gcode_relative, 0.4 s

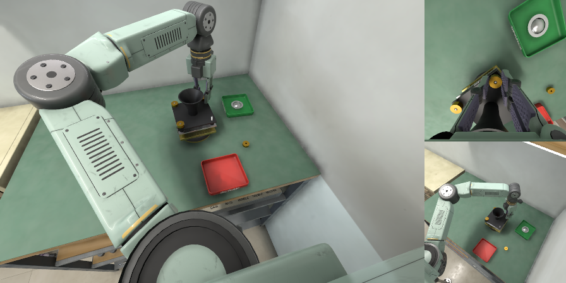R 754 -127 118, 0 0 -100, -58 -82 0, 24. Base. Head -15 52. Camera 229 -20 520, 60 -16 -79, -26 -96 0

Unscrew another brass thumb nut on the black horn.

G91 G1 X-1.0 Y0.4 Z0.1 A0.0 B0.0 C47.2 S14.9
